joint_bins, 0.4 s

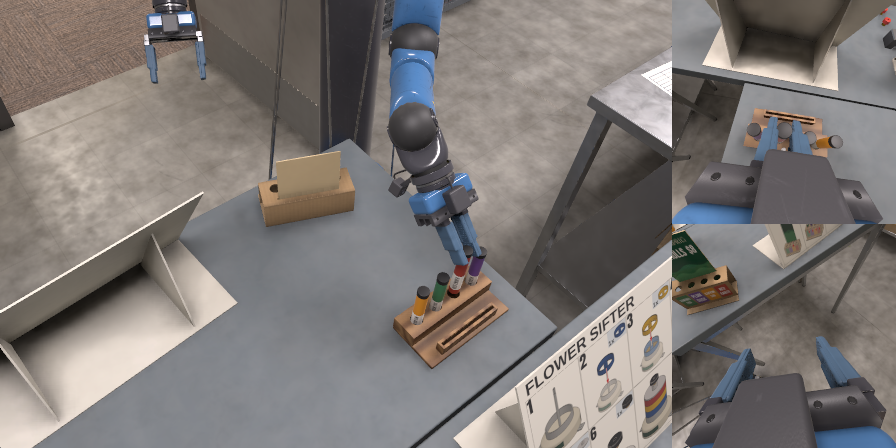R joints 17 -25 136 33 -79 -46, 395 -189 1042, 60 37 -70, 53 -85 0, 88. L joints 16 19 90 -30 -76 42, 608 482 1050, 35 61 -71, 86 -50 0, 20. Torso joints 804. Base. Camera 1242 495 1853, -59 -22 -78, -38 92 2

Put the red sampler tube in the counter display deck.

128 128 128 128 128 128 238 118 111 182 129 95 112 41 128 128 128 128
